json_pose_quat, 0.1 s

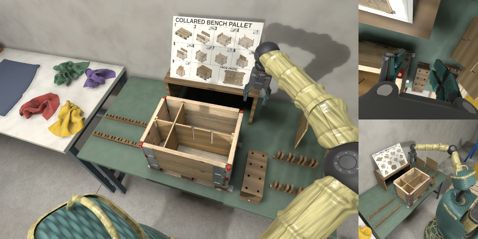R 853 -165 306, -1 1 -100, 3 -100 -1, 70. Base. Camera 136 -205 1062, 51 33 -79, 41 -90 -11
{"arm": {"position": [0.853, -0.165, 0.306], "rotation": [0.004, -1.000, -0.014, 0.004], "gripper": 0.070}, "base": [0.000, 0.000, 0.000]}

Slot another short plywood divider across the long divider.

{"arm": {"position": [0.882, -0.214, 0.302], "rotation": [0.001, -1.000, -0.009, 0.002]}}
